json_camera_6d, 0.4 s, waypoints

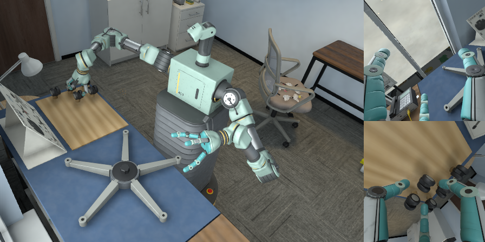R -578 -184 1652, -38 52 76, -63 -75 20, 68, tips 0 -42 146, 36 21 147, -36 21 147. L 4 106 1100, -92 24 -32, -40 -62 68, 142, tips 0 82 147, 71 -41 147, -71 -41 147. Base. Camera 1172, 12 -74 -66
{"right": {"position": [-0.578, -0.184, 1.652], "rotation": [-0.678, 0.403, -0.615, -0.630, -0.750, 0.203], "gripper": 0.068, "thumb": [0.000, -0.042, 0.146], "index": [0.036, 0.021, 0.147], "middle": [-0.036, 0.021, 0.147]}, "left": {"position": [0.004, 0.106, 1.100], "rotation": [0.036, -0.749, -0.662, -0.397, -0.619, 0.678], "gripper": 0.142, "thumb": [0.000, 0.082, 0.147], "index": [0.071, -0.041, 0.147], "middle": [-0.071, -0.041, 0.147]}, "base": [0.000, 0.000, 0.000]}

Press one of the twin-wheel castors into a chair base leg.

{"right": {"position": [-0.601, -0.192, 1.688], "rotation": [-0.730, 0.387, -0.563, -0.575, -0.794, 0.200], "gripper": 0.068, "thumb": [0.000, -0.042, 0.147], "index": [0.036, 0.021, 0.147], "middle": [-0.036, 0.021, 0.147]}, "left": {"position": [0.004, 0.106, 1.100], "rotation": [0.037, -0.748, -0.663, -0.397, -0.619, 0.677], "gripper": 0.142, "thumb": [0.000, 0.082, 0.147], "index": [0.071, -0.041, 0.147], "middle": [-0.071, -0.041, 0.147]}, "base": [0.000, 0.000, 0.000]}
